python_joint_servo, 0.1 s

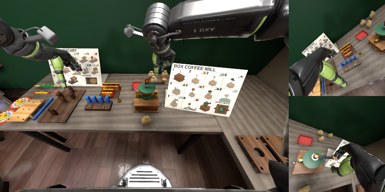R joints 130 17 -110 97 -90 87 -80, 501 -63 310, 0 -1 -100, 89 -45 0, 33, tips 15 22 125, 24 71 126, 6 71 125, -10 40 66, -22 39 60. L joints 99 70 -63 118 82 -95 46, 432 301 326, 0 0 -100, -100 0 0, 96, tips 15 12 123, 21 -106 124, 4 -106 125, -13 -107 122, -28 -104 102. Torso joints 370. Base. Head 0 47. Camera 102 2 559, 69 0 -73, 0 -100 0
right.servo_j([2.265, 0.305, -1.926, 1.686, -1.565, 1.513, -1.398])
right.gripper.move(0.033)
right.move_thumb(0.015, 0.022, 0.125)
right.move_index(0.024, 0.071, 0.126)
right.move_middle(0.006, 0.071, 0.125)
right.move_ring(-0.010, 0.040, 0.066)
right.move_little(-0.022, 0.039, 0.060)
left.servo_j([1.719, 1.216, -1.100, 2.064, 1.423, -1.649, 0.802])
left.gripper.move(0.096)
left.move_thumb(0.015, 0.012, 0.123)
left.move_index(0.021, -0.106, 0.124)
left.move_middle(0.004, -0.106, 0.125)
left.move_ring(-0.013, -0.107, 0.122)
left.move_little(-0.028, -0.104, 0.102)
torso.move(0.370)
base.move(0.000, 0.000, 0.000)
head.move(0.004, 0.813)

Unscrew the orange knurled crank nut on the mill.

right.servo_j([2.193, 0.163, -1.944, 1.545, -1.576, 1.508, -1.334])
right.move_ring(-0.010, 0.041, 0.065)
right.move_little(-0.021, 0.039, 0.059)
left.servo_j([1.721, 1.214, -1.100, 2.064, 1.424, -1.652, 0.804])
